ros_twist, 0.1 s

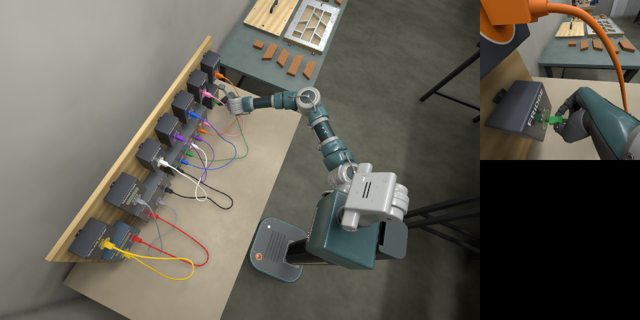R 685 -476 131, 63 4 -78, -15 -97 -18, 1, tips 11 35 123, 17 56 126, 6 45 63, -10 43 56, -22 41 51. Base. Camera 378 265 1211, 7 -40 -91, -93 -37 9

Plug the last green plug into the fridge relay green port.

twist: {linear: {x: 0.000, y: 0.000, z: 0.000}, angular: {x: 0.00, y: 0.00, z: 0.00}}
gripper: {position: 0.000}
thumb: {thumb_x: 0.000, thumb_y: 0.000, thumb_z: 0.000}
index: {index_x: 0.000, index_y: 0.000, index_z: 0.000}
middle: {middle_x: 0.000, middle_y: 0.000, middle_z: 0.000}
ring: {ring_x: 0.000, ring_y: 0.000, ring_z: 0.000}
little: {little_x: 0.000, little_y: 0.000, little_z: 0.000}
cmd_vel: {linear: {x: 0.000, y: 0.000}, angular: {z: 0.00}}
